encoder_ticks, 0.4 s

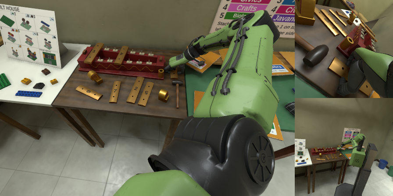R joints -52 102 63 45 66, 406 -591 -4, 8 -9 -99, 77 64 0, 22, tips 16 21 106, 17 73 107, 6 44 67, -10 41 59. Torso joints 536. Base. Head -46 53. Camera 102 -53 543, 42 -43 -80, -72 -70 0
1455,3213,2769,2562,2803,22,16,21,106,17,73,107,6,44,67,-10,41,59,536,0,0,2048,1526,2648

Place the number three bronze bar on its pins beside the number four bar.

1439,3221,2760,2606,2814,7,17,30,104,18,64,104,6,44,63,-10,42,57,536,0,0,2048,1526,2648
